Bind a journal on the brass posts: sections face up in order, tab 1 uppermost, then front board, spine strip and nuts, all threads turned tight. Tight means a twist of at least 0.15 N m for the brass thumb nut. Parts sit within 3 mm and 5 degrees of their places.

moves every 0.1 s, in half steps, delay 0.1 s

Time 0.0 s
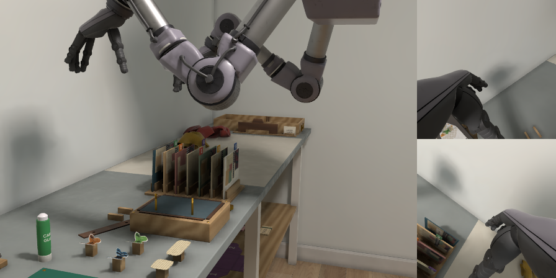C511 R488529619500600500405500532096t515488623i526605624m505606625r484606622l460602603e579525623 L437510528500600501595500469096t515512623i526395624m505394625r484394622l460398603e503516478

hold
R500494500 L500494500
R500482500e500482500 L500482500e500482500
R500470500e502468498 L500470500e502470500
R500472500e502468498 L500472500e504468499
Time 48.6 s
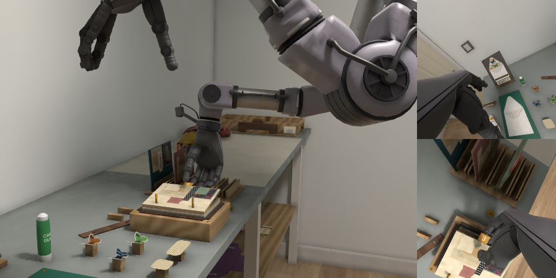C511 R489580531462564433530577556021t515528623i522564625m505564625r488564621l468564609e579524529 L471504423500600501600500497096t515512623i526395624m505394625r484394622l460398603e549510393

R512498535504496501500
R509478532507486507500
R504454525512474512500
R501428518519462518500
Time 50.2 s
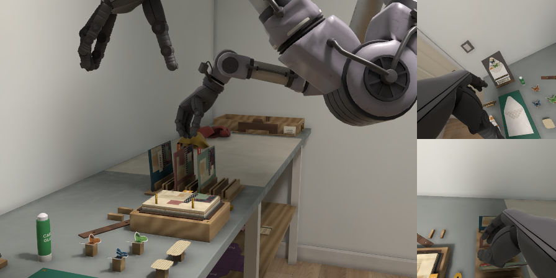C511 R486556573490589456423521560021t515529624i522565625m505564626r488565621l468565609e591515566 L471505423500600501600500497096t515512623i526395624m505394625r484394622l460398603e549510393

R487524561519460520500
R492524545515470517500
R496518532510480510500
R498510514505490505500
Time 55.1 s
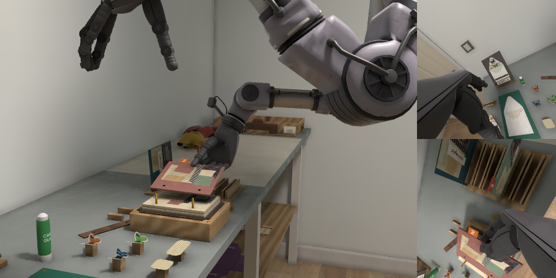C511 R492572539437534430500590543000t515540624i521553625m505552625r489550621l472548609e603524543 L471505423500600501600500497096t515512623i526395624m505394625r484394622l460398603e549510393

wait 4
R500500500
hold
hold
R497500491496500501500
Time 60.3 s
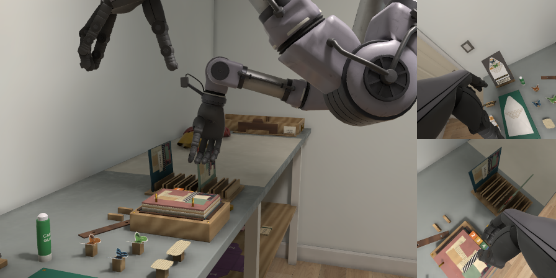C511 R491563538476574437495564577021t515529624i522565626m505565625r488565622l468566609e583524530 L471505423500600501600500497096t515512623i526395624m505394625r484394622l460398603e549510393

R510468559524448525500
R512484569524450525500
R513490575524450523500
R513490573524450523500
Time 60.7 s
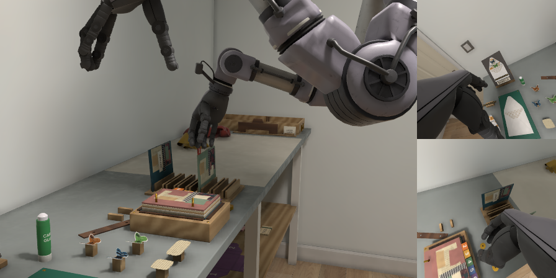C511 R494557551486582444456545578021t515529624i522565626m505565625r488565622l468566609e590524542 L472505423500600501600500496096t515512623i526395624m505394625r484394622l460398603e549510393

R515490576524448525500
R515494574524450525500
R515500574524452523500
R515510574522452522500
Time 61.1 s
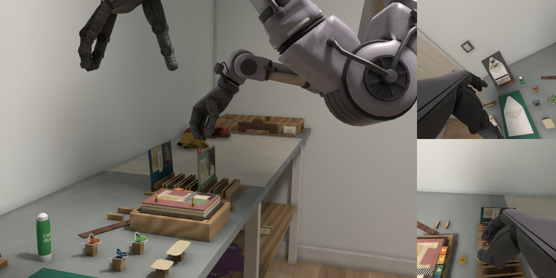C511 R497556565490588454426524563021t515529624i522565626m505565625r488565622l468566609e602517564 L471505423500600501600500496096t515512623i526395624m505394625r484394622l460398603e549510393

R514522570520454522500
R511524553517464517500
R509522538512476512500
R504514523507488507500
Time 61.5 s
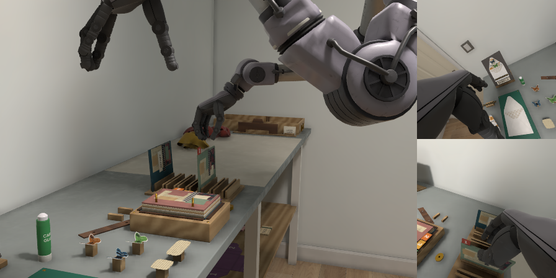C511 R500560581490594466407503536021t515529624i522565626m505565625r488565622l468566609e609506580 L471505423500600501600500497096t515512623i526395624m505394625r484394622l460398603e549510393

R503506509504496503500
hold
R500500500500500500500
hold
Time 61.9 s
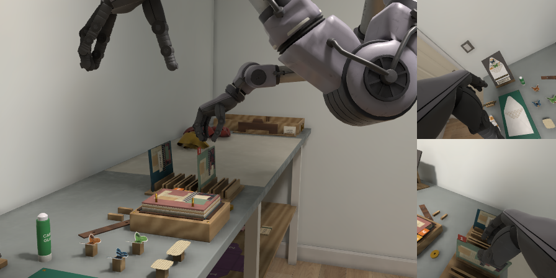C511 R500561583489594468405500532021t515529624i522565626m505565625r488565622l468566609e610504582 L471505423500600501600500497096t515512623i526395624m505394625r484394622l460398603e549510393

hold
R494522501499500496500t500502500i500496500m500497500r500497500l501497500
R489544502497498493500t500504500i499494500m500496500r500495500l501495500
R492548499m500496500
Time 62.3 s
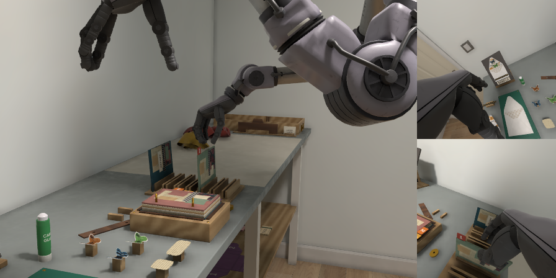C511 R499564583491594467405502532019t515530624i522563626m505564625r488564622l468565609e608505581 L472505423500600501600500497096t515512623i526395624m505394625r484394622l460398603e549510393

R500542500500500498500t500503500i499494499m500496500r500495500l501495500
R502528500t500503500i499494499m500496500r500495500l501495500
R500514500t500503500i500495500m500496500r500495500l501495500
R500506500t500503500i500496500m500496500r500495500l501495500
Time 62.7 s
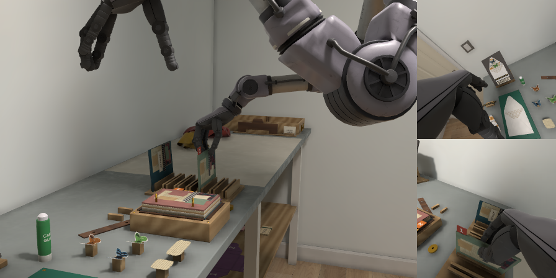C511 R499572583492594467405503531008t515534624i521556625m505559625r488557622l470558609e605510575 L471505423500600501600500497096t515512623i526395624m505394625r484394622l460398603e549510393

Rt500504500i500496500m500496500r500495500l501495500
Ri500496500m500495500r500495500l501496500
Rt500499500i500501500m500495500
Rt500507498i500496498m500499499r500499499l501497500
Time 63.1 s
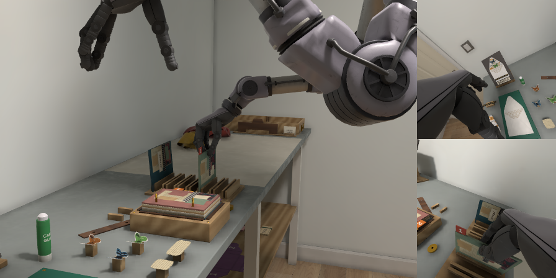C511 R499572583492594467405503532002t515536625i521553626m505553625r489552622l471553609e605510575 L471505423500600501600500497096t515512623i526395624m505394625r484394622l460398603e549510393

Rt502522491i499489495m500497497r500497499
Rt504536482i499482491m500494495r500496498
R500498500t506537479i498480490m500491495r500495498l500497499
R500492500t506536480r500494497l500496499
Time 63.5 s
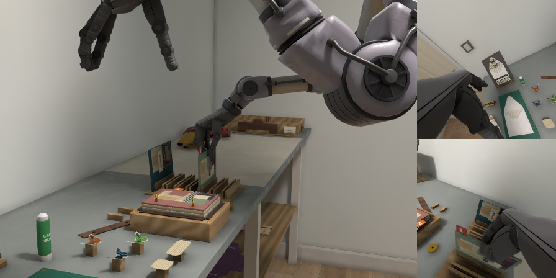C511 R499572583492594467405503531000t515538624i521552625m505553624r489552622l471552610e605510575 L471505423500600501600500497096t515512623i526395624m505394625r484394622l460398603e549510393

R500482500m500492496l500495499
R497466493498500502500l500496499
R493450484493500503500l500495498
R486436465487502504500
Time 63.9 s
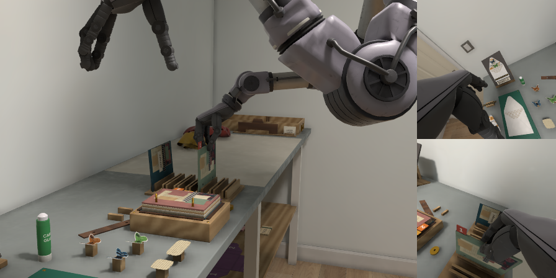C511 R499568582492594466405503531000t515539623i521551625m505552624r489552622l471551610e606509577 L471505423500600501600500497096t515512623i526395624m505394625r484394622l460398603e549510393

R479426446479502504500i498479489l500497499
R475424422472500507500i498477489r500497499l499500500
R469424409468500510500
R469428403466502510500
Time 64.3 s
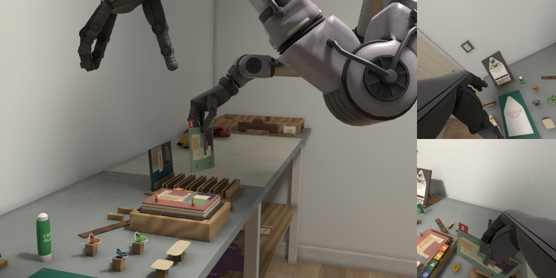C511 R494551568487586452405503531000t515539623i521553626m505552624r489550621l472548609e606506580 L471505423500600501600500497096t515512623i526395624m505394625r484394622l460398603e549510393

R468432405464506508500
R476454417464514500500i498477488m500493497r500496498l499500500
R481474425463522491500i498477487l499499500
R489496435464532483500l499499500
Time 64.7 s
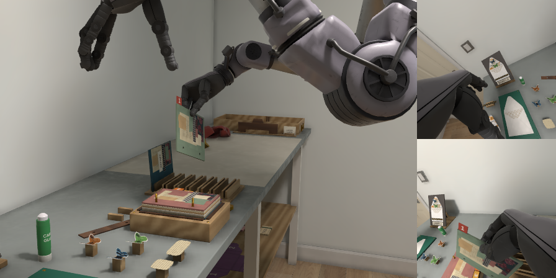C511 R488539548480570432408509537000t515539623i521552626m505552624r489550621l471549609e603512572 L471505423500600501600500497096t515512623i526395624m505394625r484394622l460398603e549510393

R493514448466538476500l499499500
R499530461464540471500l499499500
R503542472463542469500l499499500
R511552486465542469500l499499500
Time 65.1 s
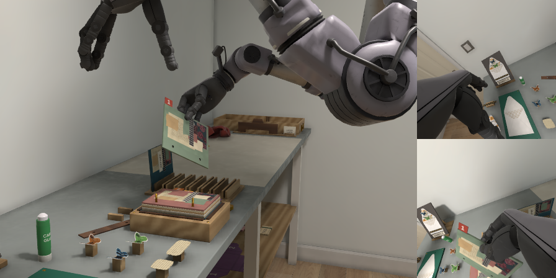C511 R486542537470555422425537555000t515539623i521552625m505552624r489550621l472549609e600521554 L471504423500600501600500497096t515512623i526395624m505394625r484394622l460398603e549510393

R515562495465544467500l498498499
R516566503465542467500l498498499
R515568507465544469500l498499500
R517568509465544469500r500497499l498500500
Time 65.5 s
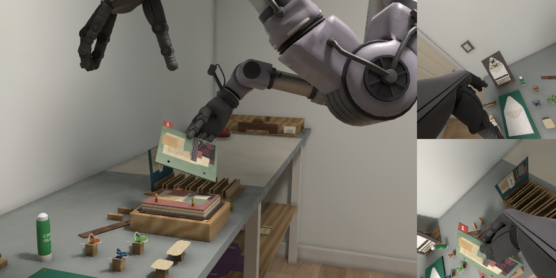C511 R488555536456542421457567560000t515539623i521552625m505552624r489550621l472548608e602523546 L471505423500600501600500497096t515512623i526395624m505394625r484394622l460398603e549510393

R517568507465542467500m500494497l498500500
R515560505470536472500l498499500
R511552504474532477500t506534481r500496498l498499500
R509536504481524482500l498499500
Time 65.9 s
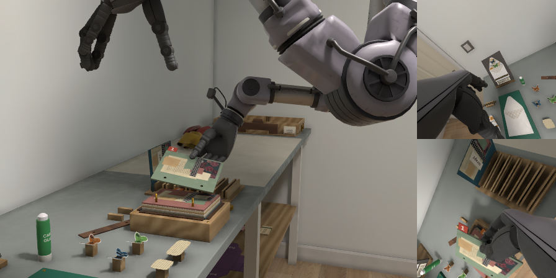C511 R491568538441534426489587549000t515539623i521552625m505552624r489550621l471549609e603523544 L471504423500600501600500497096t515512623i526395624m505394625r484394622l460398603e549510393

R506522503490514488500i498476487l498498499
R502510500495506495500l498498499
R500502500498502498500l498499500
Rl497500500
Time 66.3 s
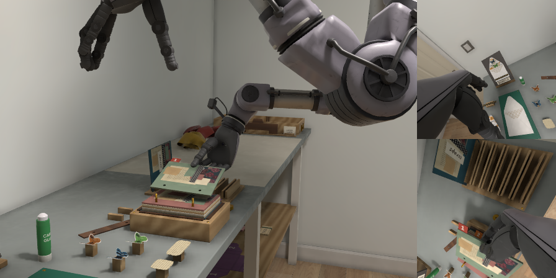C511 R492572538437533430500591542000t516539623i521552625m505552624r489550621l472549608e603524543 L471505423500600501600500497096t515512623i526395624m505394625r484394622l460398603e549510393

Rl497500500
R500500500l497499500
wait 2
R497498491498500500500
R495498483496500499500
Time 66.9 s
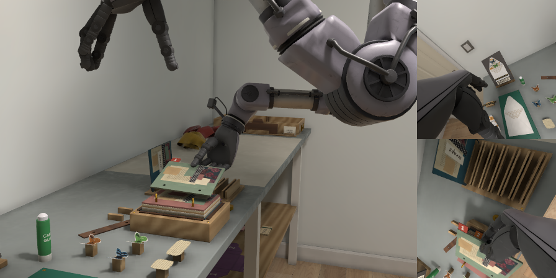C511 R492572539437533430501591542000t516539623i521552625m505552624r489550621l471549609e603524543 L471505423500600501600500497096t515512623i526395624m505394625r484394622l460398603e549510393

R489500470492500499500
R486502463490500498500
R486506463490500500500
R491514470490500500500
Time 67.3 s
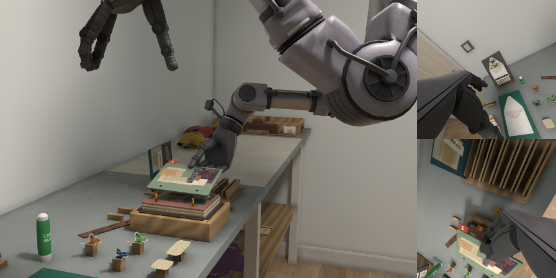C511 R490572533437530428502593538000t516539623i521552625m505552624r489550621l471549609e601524539 L471505423500600501600500497096t515512623i526395624m505394625r484394622l460398603e549510393

R495516483492500501500
R497516493496500501500
R498514498
R498512498502500500500
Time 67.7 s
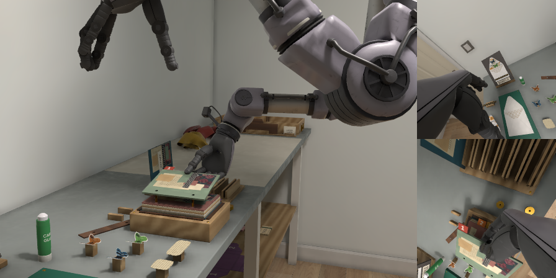C511 R489575529437526427501594533000t516539623i521552625m505552624r489550621l471549609e599525537 L471505423500600501600500497096t515512623i526395624m505394625r484394622l460398603e549510393

R498508498504500499500
R500504498505500497500
hold
hold
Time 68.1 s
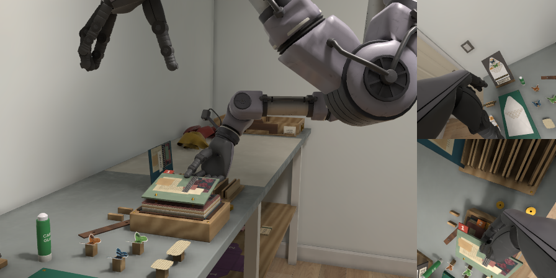C511 R488577528438528427502594535000t516539623i521552625m505552624r489550621l471549609e598525535 L471505423500600501600500497096t515512623i526395624m505394625r484394622l460398603e549510393

hold
Rt502518493i499487495m500497499r500499499
Rt500499500i500499500m500499500r500499500
Ri500501500m500501500r500501500l500501500
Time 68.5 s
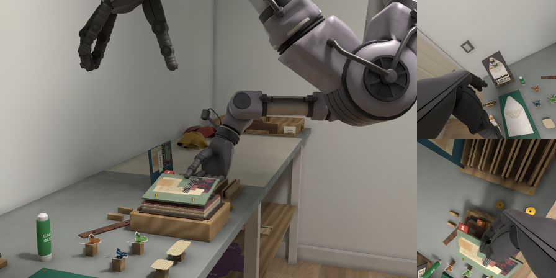C511 R488577528438529427502594535000t516539623i521553626m505552625r489550621l471549609e598525535 L471505423500600501600500497096t515512623i526395624m505394625r484394622l460398603e549510393

hold
Rt500501499i500501499m500502499r500502500l500502500
Rt500500499i500501500m500502500r500502500l500502500
Rt500496500i500505500m500505500r500505500l499505500
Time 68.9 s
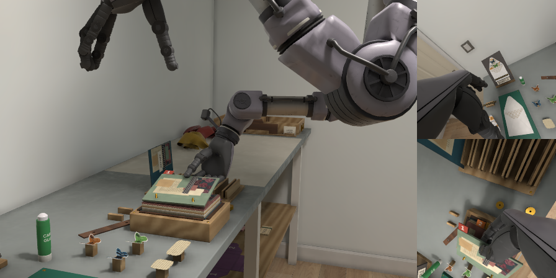C511 R488577528438528427502594535002t516537623i521555625m505553624r489552621l471550609e598525535 L471505423500600501600500497096t515512623i526395624m505394625r484394622l460398603e549510393

Rt500491501i501511500m500509501r499511500l497513501
Rm500509501r499512500l498510500
Rt499495501i501506500m500507501
Rt499499500l499505500
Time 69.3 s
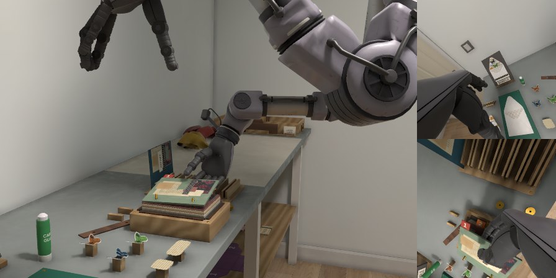C511 R488577528438528427502594535020t516529624i522565625m505562625r488562621l469561609e598525535 L471505423500600501600500497096t515512623i526395624m505394625r484394622l460398603e549510393

Rr500504501
R500502500502500498500m500502500
R500502500506498491500r500504502l500502500
R498504498509494481500r500505502
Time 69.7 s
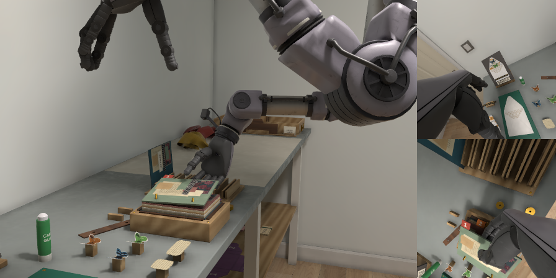C511 R488577528438530428503593536021t515529624i522565626m505563625r488563621l468565609e598525535 L471505423500600501600500497096t515512623i526395624m505394625r484394622l460398603e549510393

R496504497516488468500m500502501
R496504497519488463500m500502501r500504501
R494502501521490463500r500502500
R499504506520492469500m500499500r500499499
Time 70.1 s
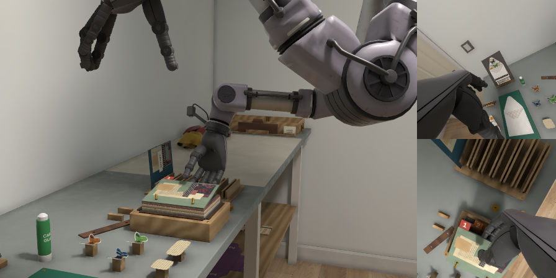C511 R488578528452551428521586547022t515529624i522565626m505566626r487567623l468566609e588525531 L471505423500600501600500497096t515512623i526395624m505394625r484394622l460398603e549510393

R502506513518494477500r500498499
R505504519515496486500
R506496525513496494500
R505478527512488502500r500499500
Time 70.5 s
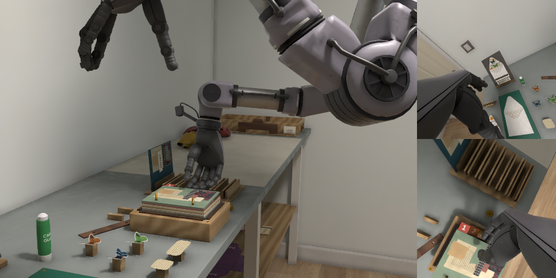C511 R489580532464565433530576558021t515529624i522565626m505565626r488566622l468566609e580524528 L471504423500600501600500497096t515512623i526395624m505394625r484394622l460398603e549510393

R504456525514476511500
R498432520519464518500
R493418515523454520500
R488420522524450523500
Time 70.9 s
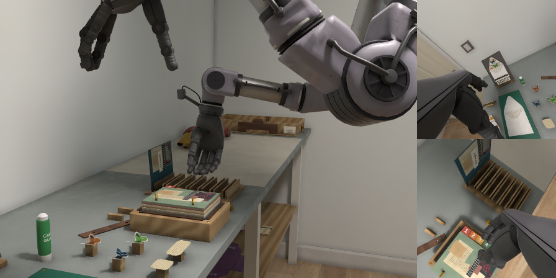C511 R490569537471571436511569571021t515529624i522565626m505565626r488565622l468566609e581524530 L471505423500600501600500497096t515512623i526395624m505394625r484394622l460398603e549510393

R481434539524448523500
R473454560524448523500
R463472581524448525500
R460484590524450525500
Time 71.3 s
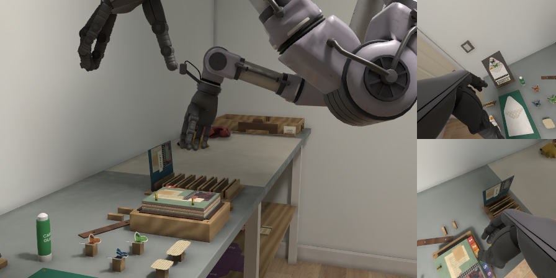C511 R487557545482578440475556579021t515529624i522565626m505565626r488565622l468566609e581523536 L471505423500600501600500497096t515512623i526395624m505394625r484394622l460398603e549510393

R456488598526448525500
R456490598526448525500
R458492598526448525500
R459496596526450525500
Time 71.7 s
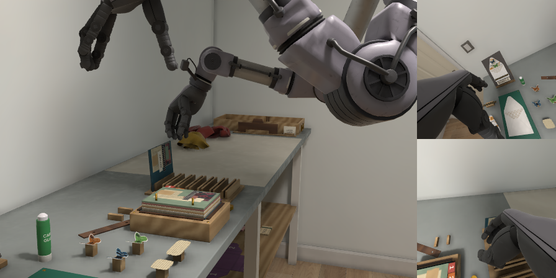C511 R478555565489585449438534571021t515529624i522565626m505565626r488565622l468566609e579519555 L471504423500600501600500497096t515512623i526395624m505394625r484394622l460398603e549510393

R462502591524452523500
R465512585522456522500
R468522576519462520500
R476524557514472515500
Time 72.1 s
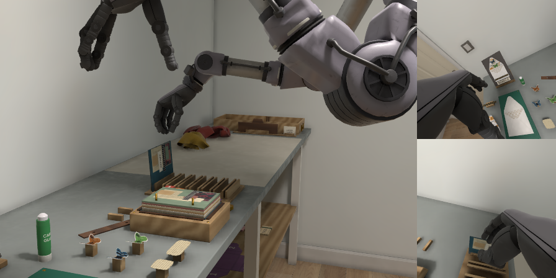C511 R469556587490592463411508544021t515529624i522565626m505565626r488565622l468566609e575511568 L471505423500600501600500497096t515512623i526395624m505394625r484394622l460398603e549510393

R483520538510480512500
R492512523507488507500
hold
R498502502
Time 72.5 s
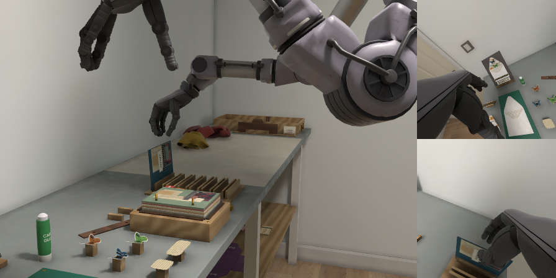C511 R466560594489594468405500532021t515529624i522565626m505565626r488565622l468566609e570507571 L471505423500600501600500497096t515512623i526395624m505394625r484394622l460398603e549510393

hold
hold
R491522505497500491500t500502501i500496500m500496500r500496500l501497500
R482544507495500485500t500504501i499494500m500494500r500495500l501495500
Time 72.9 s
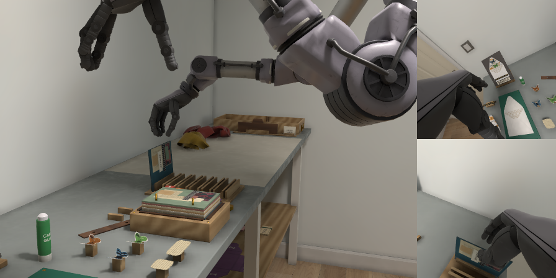C511 R466560595489594468405500532021t515529624i522565626m505564626r488565622l468566609e570507571 L472505423500600501600500497096t515512623i526395624m505394625r484394622l460398603e549510393

R484546501496500487500t500504500r500495500
R496540499t500506500i499494500m500494500r500495500l501495500
R504528499t500506500i499494500m500494500r500495500l501495500
R504514501t500505500i499494500m500494500r500495500l501495500
